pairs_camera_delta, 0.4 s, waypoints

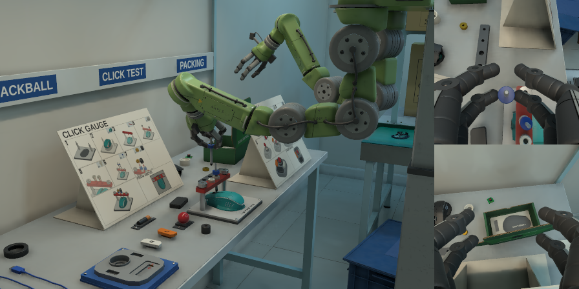R 114 -285 1871, -58 63 53, 52 -21 82, 74, tips 18 -45 146, 18 45 147, -18 45 147, -18 -45 147. L -15 -13 1508, 30 56 77, 90 11 -43, 16, tips 19 16 146, 18 -16 146, -18 -17 147, -18 17 147. Base. Camera 562, 1 -97 -25

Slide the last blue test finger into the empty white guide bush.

R: position x=+0 y=+0 z=+0 rotation rx=+0.0 ry=-0.7 rz=-0.5 grip=-1 thumb thumb_x=+0 thumb_y=+0 thumb_z=+0 index index_x=+0 index_y=+0 index_z=+0 middle middle_x=+0 middle_y=-1 middle_z=+0 ring ring_x=+0 ring_y=+0 ring_z=+0 | L: position x=-13 y=+7 z=-100 rotation rx=-1.0 ry=+0.0 rz=-1.3 grip=-1 thumb thumb_x=+0 thumb_y=-1 thumb_z=+0 index index_x=+0 index_y=+0 index_z=+0 middle middle_x=+0 middle_y=+7 middle_z=-2 ring ring_x=+0 ring_y=-7 ring_z=-3 | base forward=+0 left=+0 turn_left=+0.0
